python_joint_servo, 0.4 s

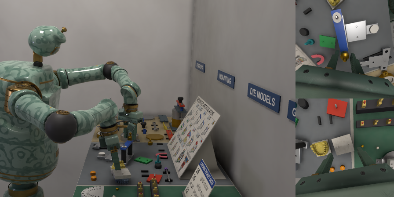R joints 91 59 -89 131 -138 100 34, 418 -220 932, 20 3 -98, 15 -99 0, 73. L joints 110 18 -106 96 -108 92 -82, 476 47 955, 0 1 -100, -76 65 0, 34. Torso joints 296. Base. Camera 441 -1476 1426, 7 98 -19, 100 -7 3
right.servo_j([1.588, 1.021, -1.559, 2.283, -2.410, 1.739, 0.591])
right.gripper.move(0.073)
left.servo_j([1.920, 0.310, -1.850, 1.676, -1.890, 1.604, -1.429])
left.gripper.move(0.034)
torso.move(0.296)
base.move(0.000, 0.000, 0.000)

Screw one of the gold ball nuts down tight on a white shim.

left.servo_j([1.872, 0.326, -1.789, 1.682, -1.961, 1.666, -0.614])
